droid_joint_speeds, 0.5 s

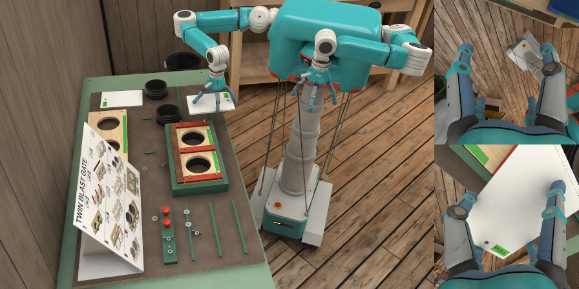R joints 41 81 -40 126 -96 91 25, 354 -364 133, 1 -3 -100, -88 -48 0, 117, tips 0 -65 124, 85 0 117, 0 65 123, -80 0 120. L joints 102 32 -68 90 -76 97 -9, 419 27 294, 0 0 -100, 0 -100 0, 126, tips 0 73 123, 73 0 123, 0 -73 123, -73 0 123. Torso joints 485. Base. Camera 1672 86 1135, -71 -23 -67, -33 94 2

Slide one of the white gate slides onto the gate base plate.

[0.41, -0.57, -0.20, -0.71, -0.18, 0.20, -0.18, 0.19, 0.000, 0.000, 0.000, 0.000, 0.000, 0.000, 0.000, 0.000, 0.000, 0.000, 0.000, 0.000, 0.00, 0.00, 0.00, 0.00, 0.00, 0.00, 0.00, 0.00, 0.000, 0.000, 0.000, 0.000, 0.000, 0.000, 0.000, 0.000, 0.000, 0.000, 0.000, 0.000, 0.000, 0.000, 0.000, 0.000]
